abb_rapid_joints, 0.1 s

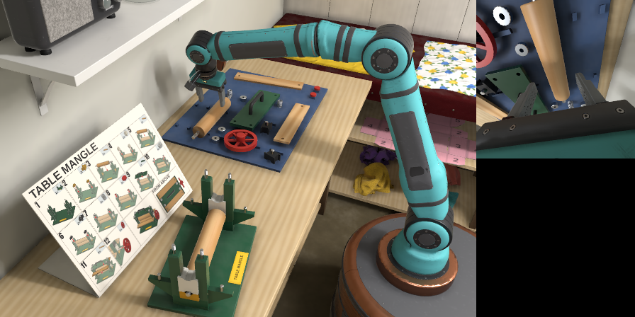R joints 3 19 85 -15 77 95, 837 -99 100, -2 -25 -97, 100 -7 0, 70. Base. Camera 299 1205 934, 25 -75 -61, -94 -33 1
MoveAbsJ [3.1,18.8,85.0,-15.2,76.7,94.8], vmax, fine, tool0;
g_MoveTo 70.0;
Set_base [0.0,0.0,0.0];

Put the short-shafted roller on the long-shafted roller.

MoveAbsJ [3.1,18.9,85.5,-15.2,76.1,95.0], vmax, fine, tool0;
Set_base [-0.1,-0.1,0.0];
